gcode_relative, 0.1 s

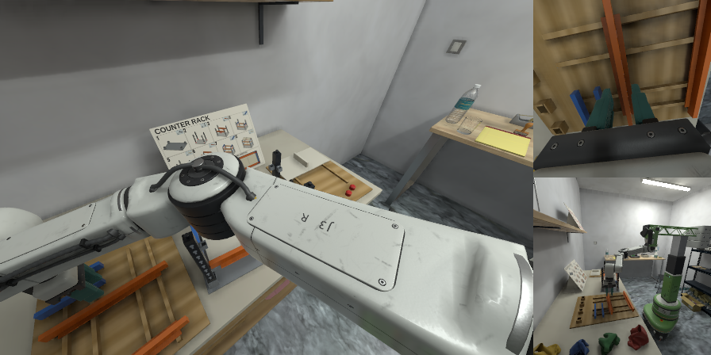R 864 385 115, 0 0 -100, -100 -2 0, 32. Base. Head -37 43. Camera 508 145 594, 58 -44 -68, -60 -80 0

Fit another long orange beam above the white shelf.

G91 G1 X0.1 Y-0.5 Z-12.2
